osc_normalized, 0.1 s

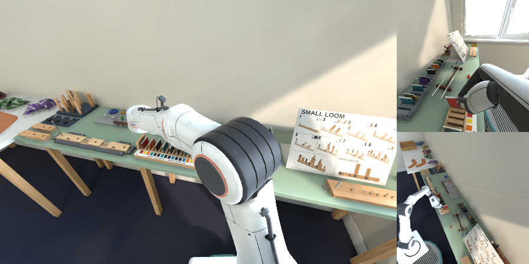R 587 158 145, 52 -24 -82, -37 -93 4, 0, tips 22 57 176, 23 76 179, 9 64 89, -14 61 80, -31 59 72. Camera 27 157 643, 78 -1 -62, -1 -100 0

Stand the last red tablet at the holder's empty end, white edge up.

[-0.001, 0.002, -0.064, 0.000, 0.000, 0.000, 1.00, 0.000, 0.000, 0.000, 0.000, 0.000, 0.000, 0.000, 0.000, 0.000, 0.000, 0.000, 0.000, 0.000, 0.000, 0.000]
